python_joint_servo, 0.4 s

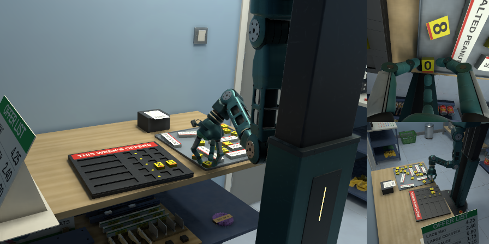R joints 16 -12 128 42 -106 112, 309 8 811, -1 0 -100, -37 -93 0, 41, tips 0 -29 152, 25 14 153, -25 14 152. Torso joints 667. Base. Camera -674 781 1377, 79 -52 -32, -54 -84 5
arm.servo_j([0.277, -0.215, 2.232, 0.727, -1.850, 1.949])
arm.gripper.move(0.041)
arm.move_thumb(0.000, -0.029, 0.152)
arm.move_index(0.025, 0.014, 0.153)
arm.move_middle(-0.025, 0.014, 0.152)
torso.move(0.667)
base.move(0.000, 0.000, 0.000)

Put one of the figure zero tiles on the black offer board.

arm.servo_j([0.276, -0.207, 2.211, 0.724, -1.839, 1.939])
arm.move_thumb(0.000, -0.028, 0.153)
base.move(0.000, 0.000, 0.001)
